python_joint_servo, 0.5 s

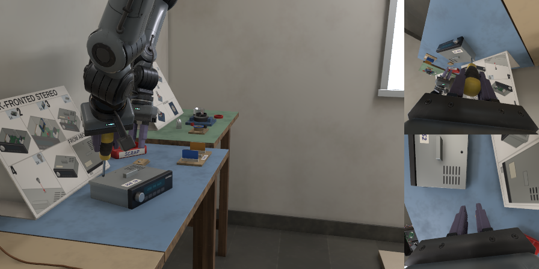R joints 55 35 -120 92 -23 -24 -122, 325 -133 917, 10 25 -96, 97 -25 3, 22. L joints 51 72 -113 103 -4 13 44, 317 272 1027, 22 -66 -71, 92 39 -8, 30. Torso joints 726. Base. Camera 89 1158 1262, 2 -97 -23, -100 -3 1
right.servo_j([0.964, 0.609, -2.091, 1.614, -0.398, -0.420, -2.133])
right.gripper.move(0.022)
left.servo_j([0.888, 1.260, -1.977, 1.802, -0.065, 0.228, 0.760])
left.gripper.move(0.030)
torso.move(0.726)
base.move(0.000, 0.000, 0.000)

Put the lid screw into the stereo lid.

right.servo_j([0.960, 0.501, -2.140, 1.370, -0.619, -0.366, -2.149])
left.servo_j([0.888, 1.260, -1.977, 1.802, -0.065, 0.229, 0.760])
left.gripper.move(0.000)
